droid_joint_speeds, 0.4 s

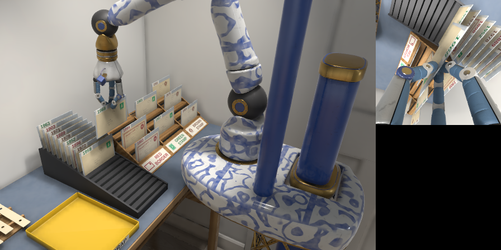R joints 3 16 25 105 -9 59 26, 466 132 279, 4 -1 -100, 100 0 4, 0, tips 0 -9 146, 6 4 146, -6 4 146. Torso joints 580. Base. Camera -192 815 704, 42 -77 -47, -87 -49 3

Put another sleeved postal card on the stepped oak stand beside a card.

[0.38, -0.09, -0.17, -0.14, 0.09, 0.21, -0.61, 1.00, 0.000, 0.000, 0.000, 0.000, 0.000, 0.000, 0.000, 0.000, 0.000, 0.000, 0.000, 0.000, 0.000]
